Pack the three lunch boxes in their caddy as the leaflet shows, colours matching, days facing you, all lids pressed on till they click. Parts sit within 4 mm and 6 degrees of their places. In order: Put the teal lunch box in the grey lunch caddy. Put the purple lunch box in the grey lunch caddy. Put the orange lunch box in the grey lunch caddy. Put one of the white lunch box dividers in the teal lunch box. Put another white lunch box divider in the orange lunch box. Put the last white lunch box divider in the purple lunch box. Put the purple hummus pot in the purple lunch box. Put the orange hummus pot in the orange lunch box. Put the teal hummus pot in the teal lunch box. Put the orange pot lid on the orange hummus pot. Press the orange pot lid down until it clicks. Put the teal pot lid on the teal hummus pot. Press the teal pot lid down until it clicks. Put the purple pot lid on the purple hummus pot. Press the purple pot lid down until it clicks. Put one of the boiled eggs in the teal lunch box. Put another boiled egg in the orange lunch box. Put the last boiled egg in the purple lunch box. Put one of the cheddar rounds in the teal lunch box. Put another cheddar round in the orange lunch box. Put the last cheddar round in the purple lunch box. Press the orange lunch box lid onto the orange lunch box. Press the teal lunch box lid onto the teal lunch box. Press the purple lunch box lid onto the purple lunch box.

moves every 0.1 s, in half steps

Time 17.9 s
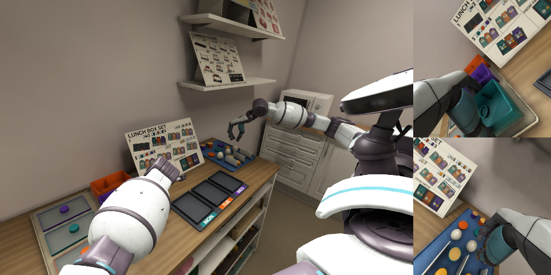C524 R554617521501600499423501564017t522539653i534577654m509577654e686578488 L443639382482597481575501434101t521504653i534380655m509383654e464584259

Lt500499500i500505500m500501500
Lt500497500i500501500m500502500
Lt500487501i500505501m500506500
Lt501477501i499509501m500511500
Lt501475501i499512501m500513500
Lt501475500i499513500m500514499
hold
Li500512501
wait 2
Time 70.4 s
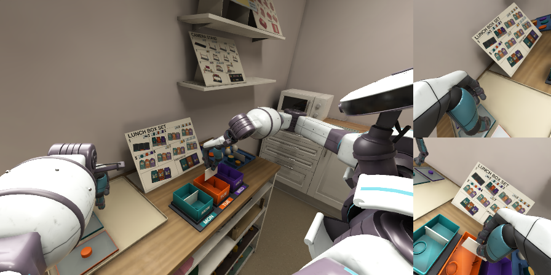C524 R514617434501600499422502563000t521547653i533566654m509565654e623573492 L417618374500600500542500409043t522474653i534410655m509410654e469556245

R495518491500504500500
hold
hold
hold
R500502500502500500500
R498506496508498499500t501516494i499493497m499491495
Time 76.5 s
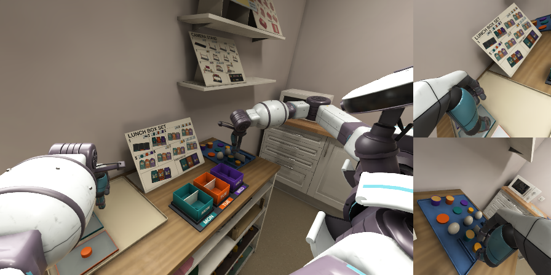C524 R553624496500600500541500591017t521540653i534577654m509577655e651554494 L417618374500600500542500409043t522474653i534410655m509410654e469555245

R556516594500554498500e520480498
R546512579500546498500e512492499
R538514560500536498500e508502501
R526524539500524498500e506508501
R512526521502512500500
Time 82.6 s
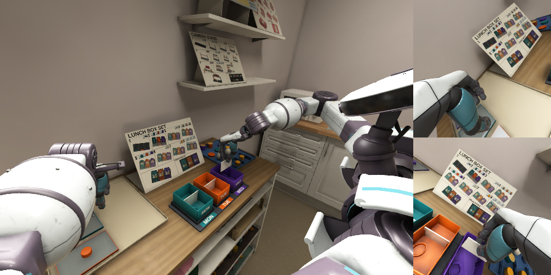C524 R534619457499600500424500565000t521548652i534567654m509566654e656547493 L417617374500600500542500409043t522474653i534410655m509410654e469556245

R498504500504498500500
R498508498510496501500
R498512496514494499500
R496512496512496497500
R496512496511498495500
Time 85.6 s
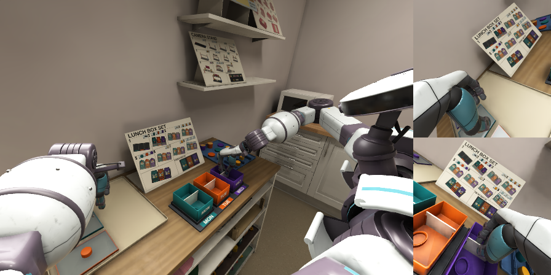C524 R534637457495600502422494563000t521548653i534567654m509566654e656557494 L417617374500600500542500409043t522474653i534410655m509410654e469556245

Rt500499500i500501500m500501500
hold
Rt500499500i500501500m500501500
Ri500501500
Rt500497500i500503500m500503500
hold
Ri500503500
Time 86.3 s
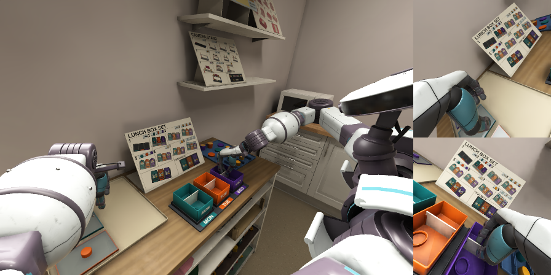C524 R534638457494600502422494563006t521544653i534570655m509570655e656557494 L417617374500600500542500409043t522474653i534410655m509410654e469556245

Rm500503500
R500496500t500501500
R500478500i500501500
R500460500t500500501
R500454500
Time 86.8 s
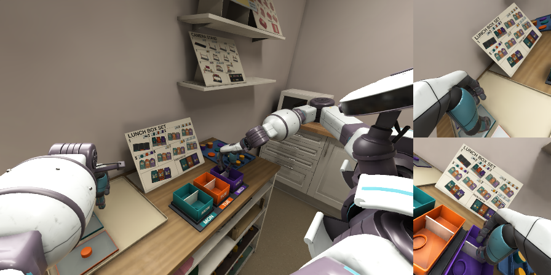C524 R534632457494600502422494563009t521543653i534573654m509573655e657556494 L417617374500600500542500409043t522474653i534410655m509410654e469556245

R500460500
R500476500
Rt500500499
hold
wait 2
Rt500494502i500508503m500497497
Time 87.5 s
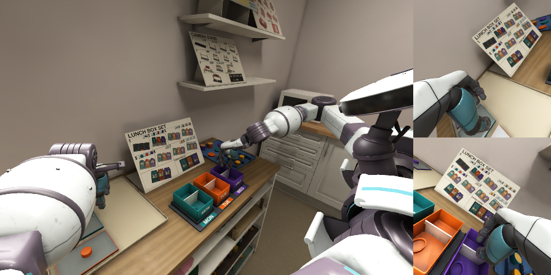C524 R534628457494600502422494563009t521543653i534573655m509573655e658554494 L417617374500600500542500409043t522474653i534410655m509410654e469556245

Rt500477504i499527504m498485482
Rt500461502i492543501m498479459
Rt500455497i492544496m500487449
Rt500466495i490529494m501499462
Rm501503482
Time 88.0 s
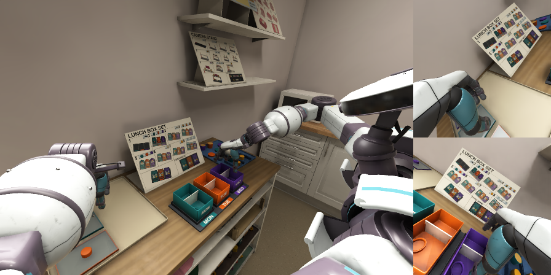C524 R534628457494600502422494563075t521494653i525626654m508553599e658554494 L417617374500600500542500409043t522474653i534410655m509410654e469556245

hold
hold
Rm500500499
hold
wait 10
R497486508500498500500t501507502i500498501e502486496
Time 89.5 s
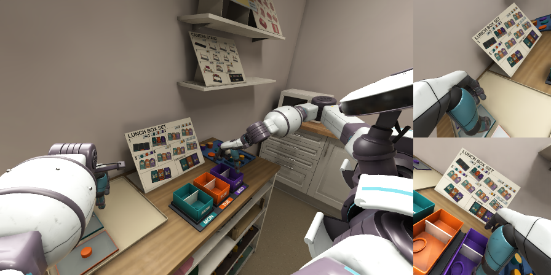C524 R534628457495600502422495563085t521487652i522630653m508554593e658554494 L417617374500600500542500409043t522474653i534410655m509410654e469556245

R494474519500496500500t500511502i499495502
R485474543500492500500t500513501i499492502
R479484564498486498500t500512500i500490501
R468486591498480498500t500510500i500491500e519494496 Le500500498
R462486611498476498500t500509500i500493499e510490497
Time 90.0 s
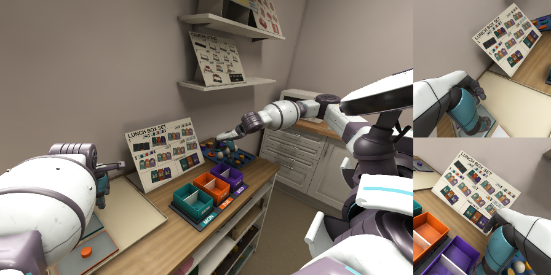C524 R528622473497600501415497552058t521506654i521614655m508554593e662551493 L417617374500600500542500409043t522474653i534410655m509410654e469556245

R459486620498474498500t500510500i500493499e502496500
R459488622500474500500t500510500i500491500e490498501 Le500502500
R459496620500474500500t500510500i500490500e474502503
R461506619500476498500t500502500i500490500e463510504
R457500620500476500500t500501500i500496500e453508505
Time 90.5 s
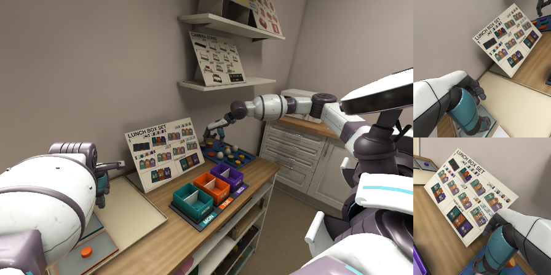C524 R518620502499600499405499533040t521518654i521601655m508554593e657550493 L417617374500600500542500409043t522474653i534410655m509410654e469556245

R461518619500476498500t500502500i500496500
R459516620500476498500t500498500i500499500
R462528617500476498500t500503500i500494500m500500499
R464526609502476498500t500501500i500499500m501500500e418540499
R468524595502480498500t500503500i500497500e414534495
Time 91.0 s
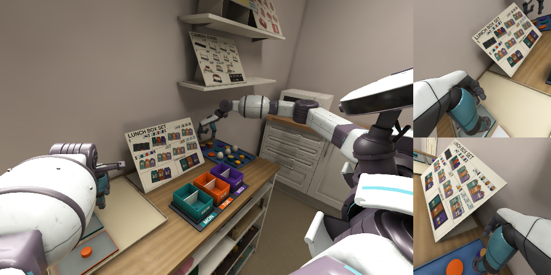C524 R507626535502600498400502508036t521519654i522596655m509554593e637560494 L417618374500600500542500409043t522474653i534410655m509410654e469556245

R474522574502484500500t500501500i500500499m500500501e426532492
R482528552502488500500i500500499
R491538529504494498500i500501500
R497540514
R500526504
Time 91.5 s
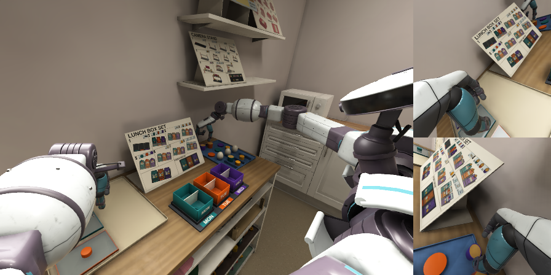C524 R503634546503600498400503501035t521520654i522597654m508554593e623568492 L417617374500600500542500409043t522474653i534410655m509410654e469556245

hold
hold
R500498500
R500504500
R500520500
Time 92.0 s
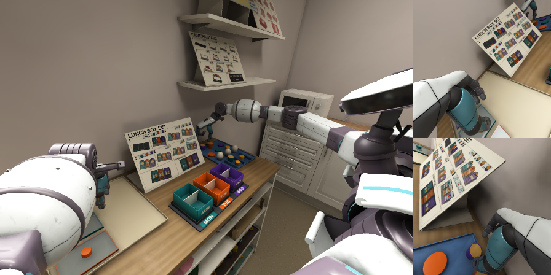C524 R503635545503600499400503501035t521520654i522597654m508554593e623568492 L417617374500600500542500409043t522474653i534410655m509410654e469556245

R500536500500498500500
R500542502
R500536500
R500520498e500504500
R500506498e500496500
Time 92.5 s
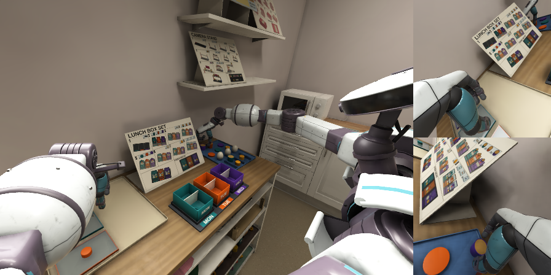C524 R503643545503600499400503500035t521520654i522597654m508554593e623573492 L417617374500600500542500409043t522474653i534410655m509410654e469556245

hold
Rt500502500i500499500
Rt500506500i500495500
Rt500509500i501492500
Rt500510499i501490500
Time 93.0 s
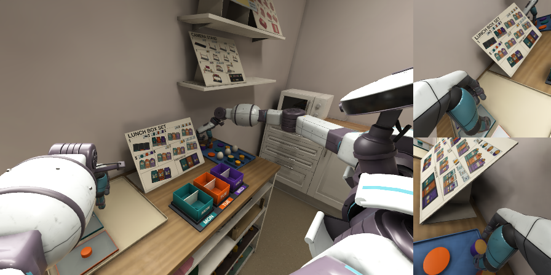C524 R503643545503600499400503500028t521525654i522592655m508554593e623572492 L417617374500600500542500409043t522474653i534410655m509410654e469556245

Rt500500499i500497500
Rt500503499i500498499m500500498
Rt500506499i500495499m500499496
hold
Ri500495499m500500496
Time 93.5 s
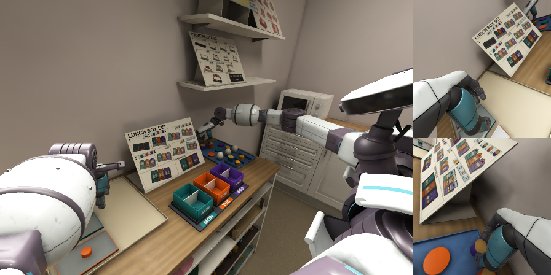C524 R503643545503600499400503500020t521530653i522587654m509553589e623572492 L417617374500600500542500409043t522474653i534410655m509410654e469556245

Rt501505499i501494499m500500496
Rm500500496
Rm500500496
Rt500506499m500500496
R500496500
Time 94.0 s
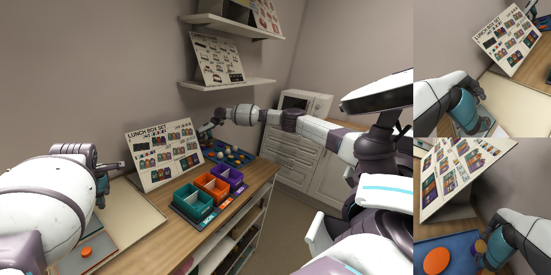C524 R503643545503600499400503500020t522530653i523587654m509554583e623572492 L417617374500600500542500409043t522474653i534410655m509410654e469556245

R500480498m500500496
R501462494
R508458481500498502500
R518466462500494500500m500502499
R529468435500492500500e561470510
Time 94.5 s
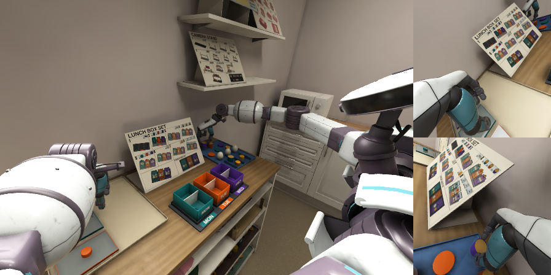C524 R506635539503600500400503497021t521530653i523587654m509555579e628568493 L417617374500600500542500409043t522474653i534410655m509410654e469556245

R535464413500490500500e578464508
R543462398498488500500e580472506
R546462392498486500500e578472502
R544462390498486500500
R542464388496486500500
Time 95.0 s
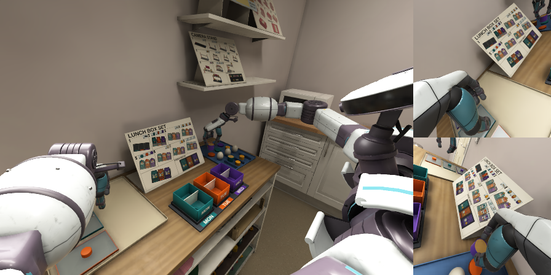C524 R517625512502600501401502486021t521530653i523587654m509556579e649560495 L417617374500600500542500409043t522474653i534410655m509410654e469556245

R540470386496484498500e557486496
R536474385496484498500e547480495
R528478382498486498500
R523484380498486500500
R518492385496486500500
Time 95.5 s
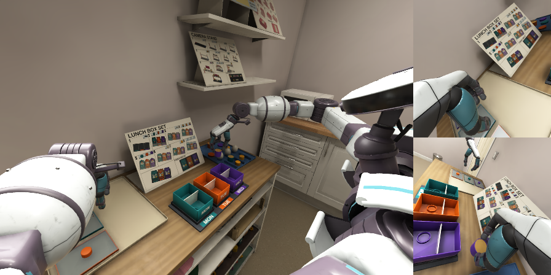C524 R526619481502600501404502473021t521530653i523587654m509556579e661556494 L417617374500600500542500409043t522474653i534410655m509410654e469555245

R515496395496488500500e506492499
R511502413498490498500e498490500
R507506432498492498500e498494500
R505520456498494500500
R503536476
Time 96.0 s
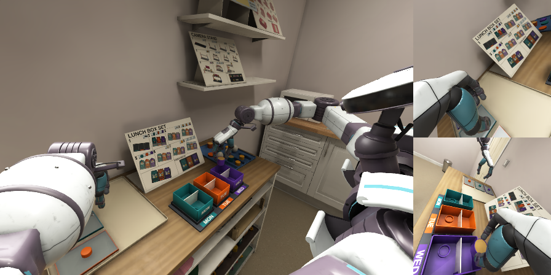C524 R529622462503600501406503466021t521530653i523587654m509556579e661555494 L417617374500600500542500409043t522474653i534410655m509410654e469555245

R503554490
R498546498
R500528500498500500500
hold
R500498500
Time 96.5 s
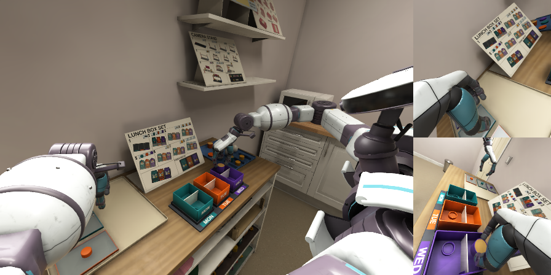C524 R529630462503600499406503466021t521530653i523587654m509556579e661559494 L417617374500600500542500409043t522474653i534410655m509410654e469555245

hold
R500502500
R500514500
R500526500e496504502
R500532500e494504501 Le498510500
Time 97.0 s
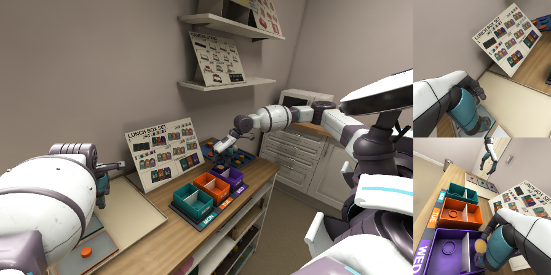C524 R529633462503600499406503466021t521530653i523587654m509556579e660560494 L417617374500600500542500409043t522474653i534410655m509410654e469556245

R498530500
R498524502
R504534498t501504500i500496500
R500514500t500502500i500499500
Rt500499500i500500499
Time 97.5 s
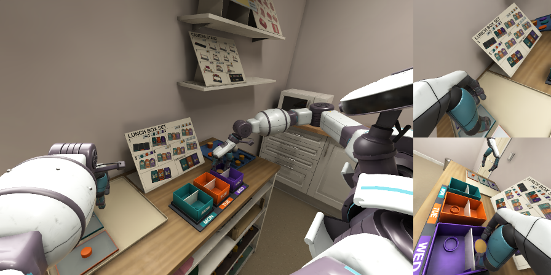C524 R529640462503600499406503466022t521529653i522587655m509556579e659562494 L417617374500600500542500409043t522474653i534410655m509410654e469556245

Ri500501500
Rt500497500i500503500m500500501
Rt500497500
Rt500499500
R500498500
hold
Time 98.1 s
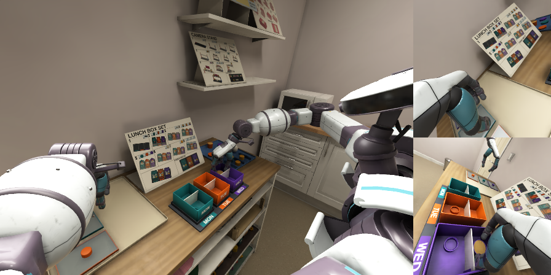C524 R529639462503600499406502466025t521527653i523589654m509556580e659562494 L417617374500600500542500409043t522474653i534410655m509410654e469556245

R500496500
R500496500
R500494500
R500494500t500501501i499501501m500499513
R500490500t500500501
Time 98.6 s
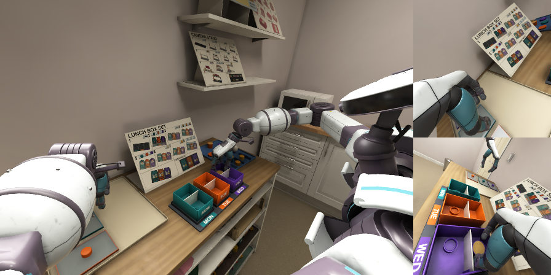C524 R529638462503600499406502466024t521527653i522590655m509554587e660562494 L417617374500600500542500409043t522474653i534410655m509410654e469556245

R500488500t500504500i500498500m500500508
R500482500t500502500i500498500m500500503
R500478500
R500474500t500504499i500496499m500500499
R500474500t500500499i500497500m500500501
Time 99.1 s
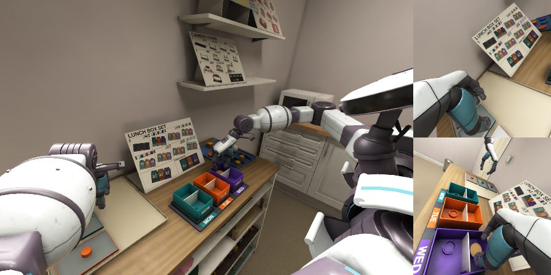C524 R529632462503600499406502466019t521531653i522587654m509554592e660561494 L417617374500600500542500409043t522474653i534410655m509410654e469556245

R500484500t500499500m500500501e500484498
Re498490500 Le500498500
R498500502
hold
R498490502t500499500i500502500
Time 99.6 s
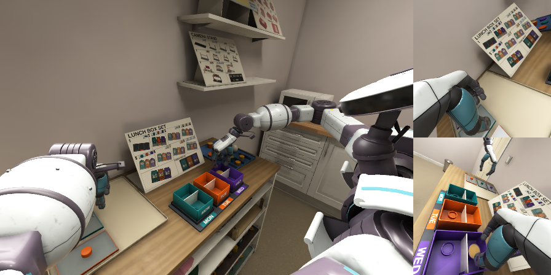C524 R529631462503600499406502466020t521529653i522586655m509554593e660559494 L417617374500600500542500409043t522474653i534410655m509410654e469556245

R501486506t500495500i499505500
R498474516t500492500i499508500
R494474536t500492500i499508500
R492482559
R489488589500500500500e498500500
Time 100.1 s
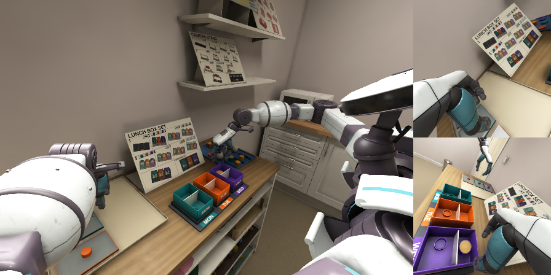C524 R527626471503600499406503466034t521520653i521596655m509554593e661558494 L417617374500600500542500409043t522474653i534410655m509410654e469556245

R486486611e490500501 Le500500502
R483486621e484504502
R485494621e476510503
R483488623502500500500
R485498621
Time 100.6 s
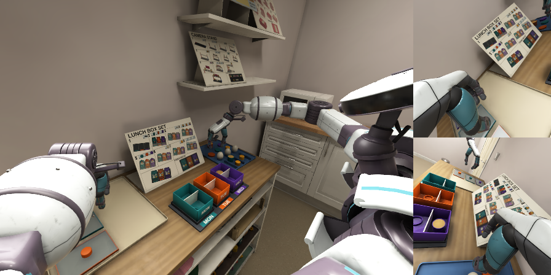C524 R523622500503600499406502466035t521520653i521596655m509554593e655560495 L417617374500600500542500409043t522474653i534410655m509410654e469556245

R485506621
R485512621e445512502
R485518621e438510499
R485522619e426514498
R486524615
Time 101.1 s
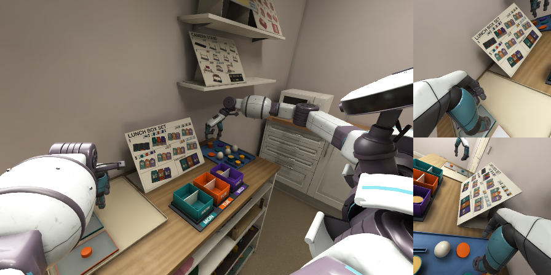C524 R518626536502600498406502465035t521520653i521596655m509554593e639564495 L417617374500600500542500409043t522474653i534410655m509410654e469556245

R487526607
R487522587
R491520567
R493524544
R497528524
